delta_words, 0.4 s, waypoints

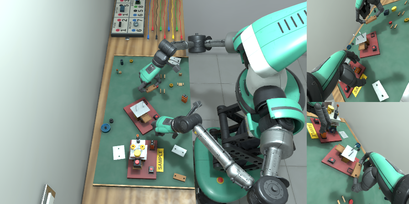R -20 1023 780, 2 100 -2, -85 1 -52, 31, tips 15 16 109, 16 77 108, 6 45 63, -10 42 56, -22 42 51. L 48 1033 554, 0 100 -1, 86 -1 -52, 63, tips 15 -7 124, 24 -86 125, 7 -85 125, -10 -40 66, -22 -39 60. Base. Camera 1157, 0 82 57, 100 0 0

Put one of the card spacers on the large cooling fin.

R left 47 up 21 near 75 ccw 2 close 15t501509498i501492498m500499501r500500500l500500500 L right 0 tipaway 0 open 1t500500500i500500500m500500500r500500500l500500500 B500500500
